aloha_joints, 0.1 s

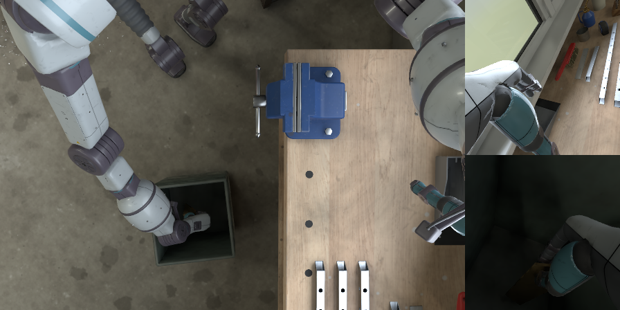R joints 53 30 -24 38 69 -43 -70, 613 -488 222, -20 -18 -96, 74 62 -27, 0, tips 20 45 152, 29 67 154, 5 66 154. L joints 114 9 -37 86 34 -115 40, 845 1 1186, -1 0 -100, -100 0 1, 119, tips 22 14 152, 30 -130 154, 6 -130 154. Torso joints 332. Camera 510 -157 1778, 2 -3 -100, 71 71 0
[1.982, 0.165, -0.638, 1.505, 0.592, -2.016, 0.691, 1.00, 0.022, 0.014, 0.152, 0.030, -0.130, 0.154, 0.006, -0.130, 0.154, 0.917, 0.522, -0.418, 0.658, 1.203, -0.756, -1.217, 0.00, 0.020, 0.045, 0.152, 0.029, 0.067, 0.154, 0.005, 0.066, 0.154, 0.332]

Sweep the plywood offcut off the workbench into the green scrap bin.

[1.982, 0.165, -0.638, 1.506, 0.592, -2.015, 0.691, 1.00, 0.022, 0.014, 0.152, 0.030, -0.130, 0.154, 0.006, -0.130, 0.154, 0.916, 0.522, -0.419, 0.659, 1.202, -0.757, -1.214, 0.01, 0.019, 0.044, 0.152, 0.030, 0.067, 0.154, 0.006, 0.067, 0.154, 0.332]
